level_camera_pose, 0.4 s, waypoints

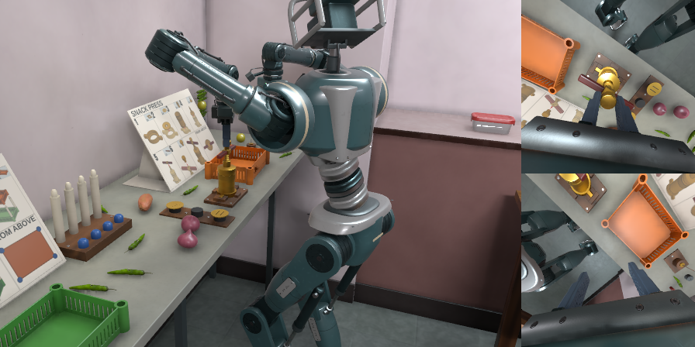R 48 398 1600, 0 100 0, -64 0 77, 70. L -94 449 1432, 1 100 0, 0 0 -100, 27. Base. Camera 642, 1 36 93, 100 -3 0
R512599650500600500436500577070 L477612608501600500500500400027 B500500500

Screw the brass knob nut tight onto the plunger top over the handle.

L477612608501600500419501442015
